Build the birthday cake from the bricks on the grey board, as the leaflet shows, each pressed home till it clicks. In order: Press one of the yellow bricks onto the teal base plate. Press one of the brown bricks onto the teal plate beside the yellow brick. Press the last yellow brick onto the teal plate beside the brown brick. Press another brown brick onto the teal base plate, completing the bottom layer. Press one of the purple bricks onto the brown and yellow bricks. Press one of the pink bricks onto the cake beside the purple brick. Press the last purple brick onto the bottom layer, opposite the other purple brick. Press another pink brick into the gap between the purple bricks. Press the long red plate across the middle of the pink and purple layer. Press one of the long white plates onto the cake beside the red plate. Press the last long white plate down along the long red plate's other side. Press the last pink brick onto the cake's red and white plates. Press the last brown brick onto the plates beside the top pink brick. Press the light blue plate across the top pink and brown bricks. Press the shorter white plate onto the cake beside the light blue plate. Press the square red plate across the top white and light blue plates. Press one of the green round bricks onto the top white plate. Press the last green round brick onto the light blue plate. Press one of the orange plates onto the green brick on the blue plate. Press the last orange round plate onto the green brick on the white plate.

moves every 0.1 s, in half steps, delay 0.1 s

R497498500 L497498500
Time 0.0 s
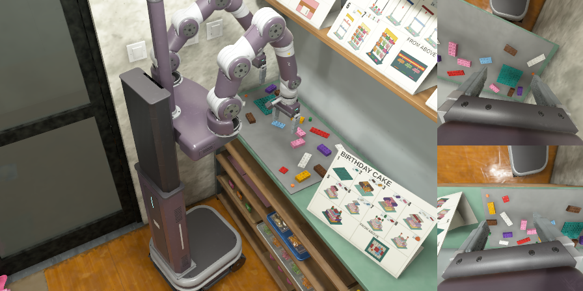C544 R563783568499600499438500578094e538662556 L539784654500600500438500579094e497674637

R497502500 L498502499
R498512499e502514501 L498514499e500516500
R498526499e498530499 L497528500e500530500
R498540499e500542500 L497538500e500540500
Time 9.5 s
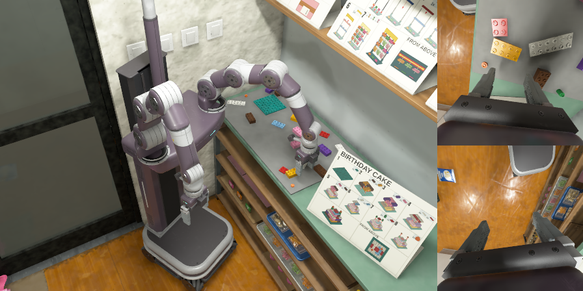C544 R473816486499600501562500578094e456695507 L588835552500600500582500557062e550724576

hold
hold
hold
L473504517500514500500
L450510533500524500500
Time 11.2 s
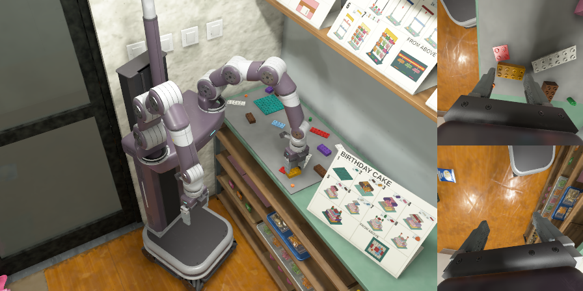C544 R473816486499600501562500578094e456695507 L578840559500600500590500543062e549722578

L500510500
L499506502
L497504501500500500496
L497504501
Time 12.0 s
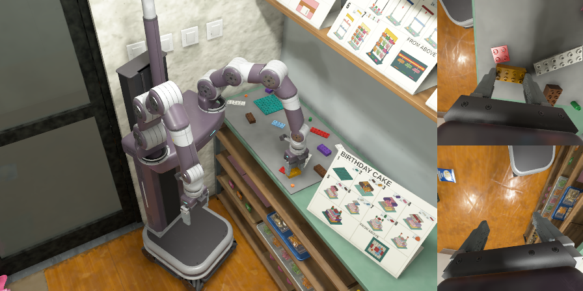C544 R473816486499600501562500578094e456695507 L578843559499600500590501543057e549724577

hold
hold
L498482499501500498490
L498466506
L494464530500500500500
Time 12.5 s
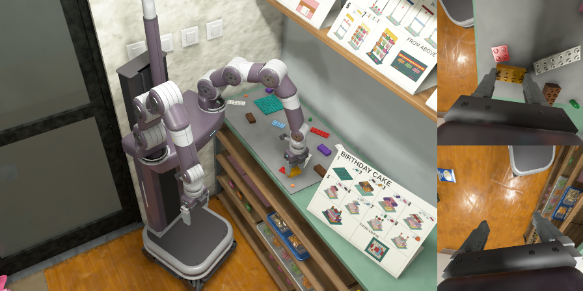C544 R473816486499600501562500578094e456695507 L578840558500600500590500543057e549723577

L491472559
L490480589
L487486611
L486488619
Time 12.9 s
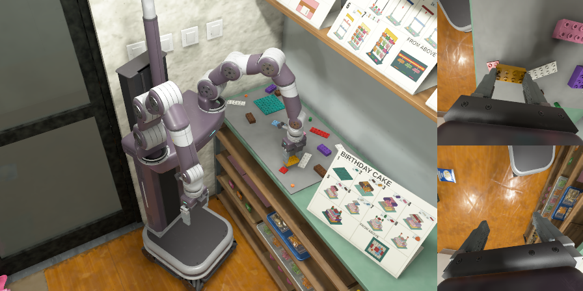C544 R473816486499600501562500578094e456695507 L577835573500600499590500543057e548716585

L483490621
L482492622
L481496624
L482498622
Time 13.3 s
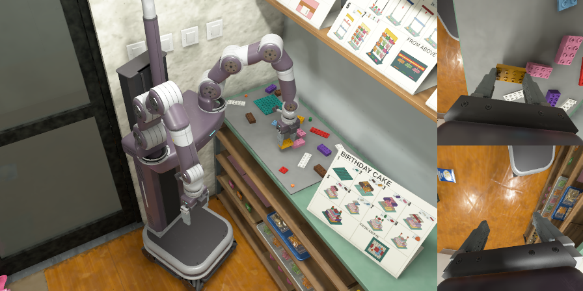C544 R473816486499600501562500578094e456695507 L574833599500600499590500543057e548711602

L482502622
L483504625
L483504625
L481504624
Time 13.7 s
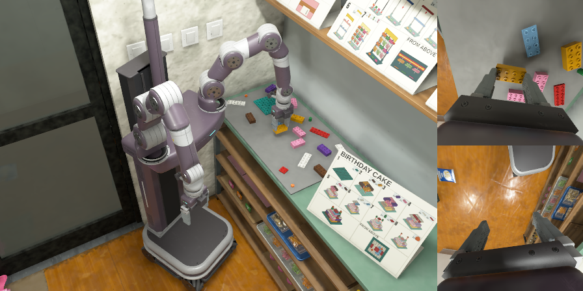C544 R473816486499600501562500578094e456695507 L570834625500600499590501543057e548710620

L482504622
L481502624
L482502622
L483504614504498502500
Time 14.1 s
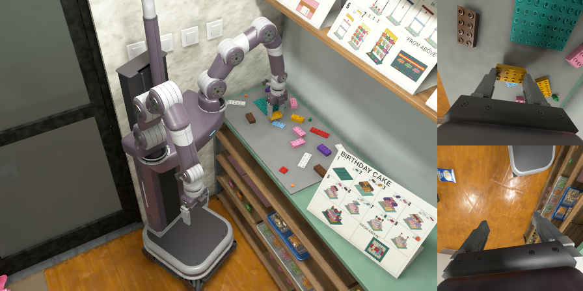C544 R473816486499600501562500578094e456695507 L567835651500600498590501543057e544712638

L485504600
L489502575
L492502551
L496504526
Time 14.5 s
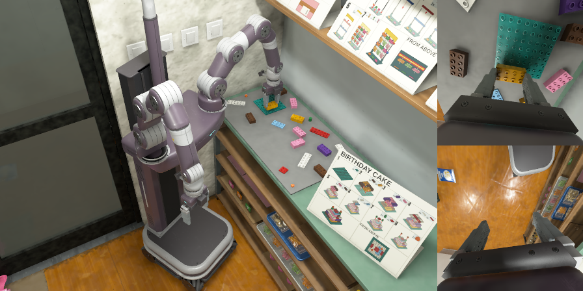C544 R473816486499600501562500578094e456695507 L565836670500600499590501543057e540715651

L499504508
hold
hold
hold
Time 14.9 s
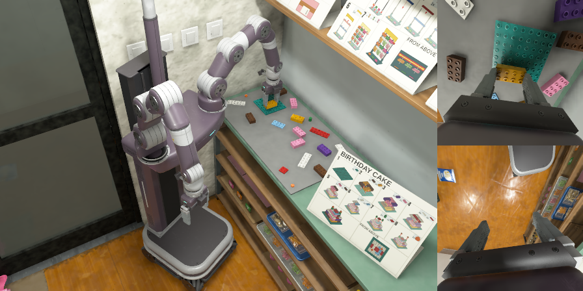C544 R473816486499600501562500578094e456695507 L565837672500600500590500543057e540717653

hold
hold
hold
L497498497
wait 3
L499504502
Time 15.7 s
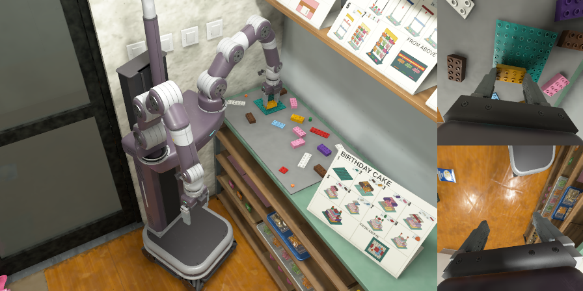C544 R473816486499600501562500578094e456695507 L565837672500600500590500543057e540717653

L501510503
L500512500501498498500
L498510499
L498508499
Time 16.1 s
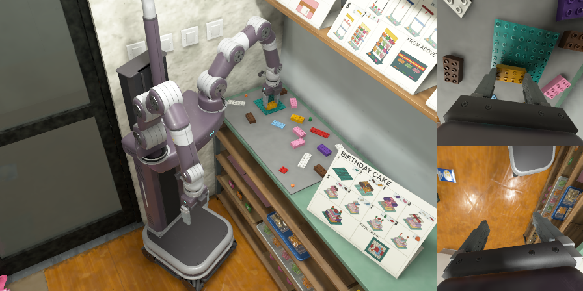C544 R473816486499600501562500578094e456695507 L565839672500600500590500544057e541718654

L498506499
hold
hold
hold
L501502503
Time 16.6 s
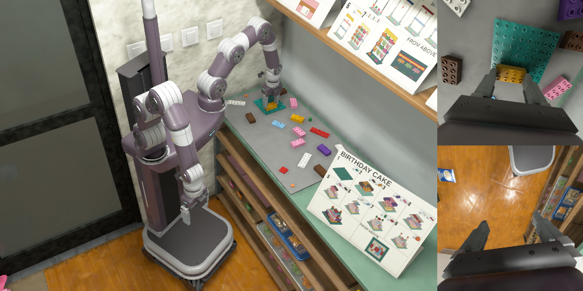C544 R473816486499600501562500578094e456695507 L565840672500600500590500544057e541719654

L502502505
hold
hold
hold
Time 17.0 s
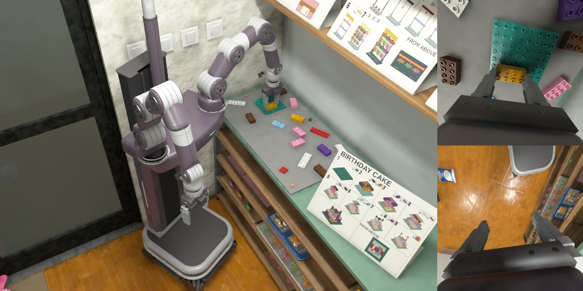C544 R473816486499600501562500578094e456695507 L565840673500600500590500544057e541720654

L498504499
L498510499
L498516499
L498522499
L498528499
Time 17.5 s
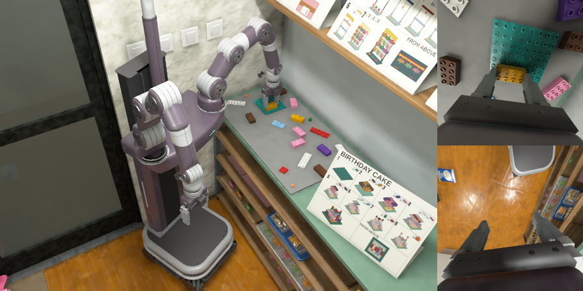C544 R473816485499600501562500578094e456695507 L565841673501600500590499544057e542720654

hold
hold
L498510499
L498502499499502502510
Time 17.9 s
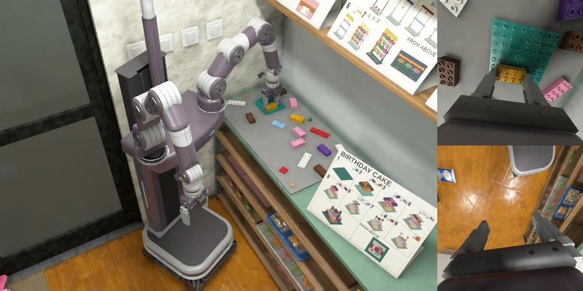C544 R473817485499600501562500578094e456695507 L565841673500600500590499544057e542721655

L498500499499502502509
hold
hold
L496494498
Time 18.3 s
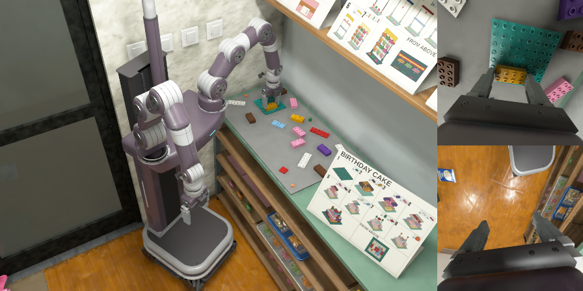C544 R473816486499600501562500578094e456695507 L565842673500600500590500544066e542721655

hold
L498498499
hold
hold
L498480499
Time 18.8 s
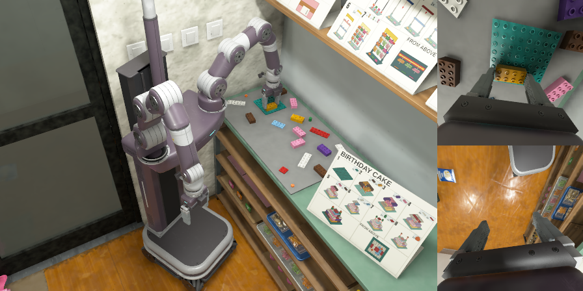C544 R473816486499600501562500578094e456695507 L565841673500600500590500543066e542721654

L500464496
L507468473501498498500
L518480447500498500464
L530490422498496499500
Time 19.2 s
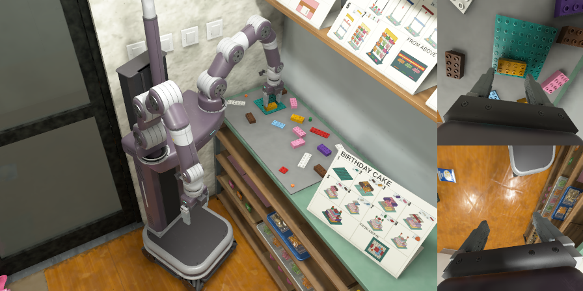C544 R473816486499600501562500578094e456695507 L566836669500600500590500544066e541716652

L540498402498496499500
L542500392500496500500
L543500390498496499500
L541502389498496499500
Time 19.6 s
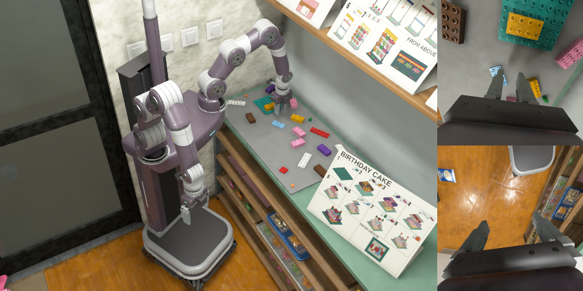C544 R473816486499600501562500578094e456695507 L575835648500600501588500547030e547715639

L540502391498496499500
L540502391498496499500
L541500389496496498500
L543500390496496498500
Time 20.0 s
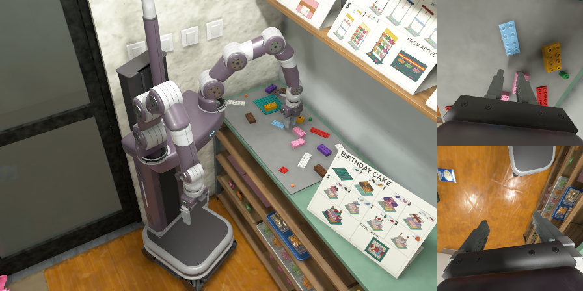C544 R473816486499600501562500578094e456695507 L584836625500600501587500549030e552716623

L542502392498496499500
L543500390498496499500
L540500391498496499500
L541500389496496498500
